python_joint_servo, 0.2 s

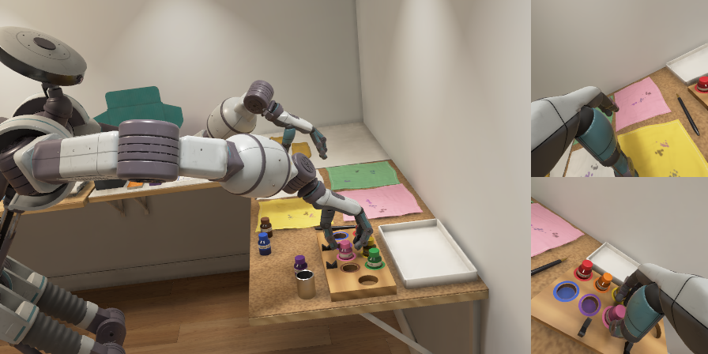R joints -39 127 50 97 60 -46 75, 840 -356 70, 0 1 -100, 98 -21 0, 41, tips 21 27 153, 30 89 155, 5 88 154. L joints 90 20 -43 96 29 -98 42, 854 47 187, 0 0 -100, -100 0 0, 119, tips 22 14 152, 30 -130 154, 6 -130 154. Torso joints 375. Base. Camera 414 -1594 759, 17 92 -34, 97 -23 -13
right.servo_j([-0.688, 2.223, 0.870, 1.697, 1.040, -0.804, 1.300])
right.gripper.move(0.041)
right.move_thumb(0.021, 0.027, 0.153)
right.move_index(0.030, 0.089, 0.155)
right.move_middle(0.005, 0.088, 0.154)
left.servo_j([1.572, 0.350, -0.744, 1.672, 0.510, -1.713, 0.740])
left.gripper.move(0.119)
left.move_thumb(0.022, 0.014, 0.152)
left.move_index(0.030, -0.130, 0.154)
left.move_middle(0.006, -0.130, 0.154)
torso.move(0.375)
base.move(0.000, 0.000, 0.000)

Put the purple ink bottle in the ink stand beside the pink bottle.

right.servo_j([-0.667, 2.218, 0.870, 1.705, 1.059, -0.816, 1.285])
right.gripper.move(0.042)
right.move_thumb(0.021, 0.026, 0.153)
right.move_index(0.030, 0.088, 0.155)
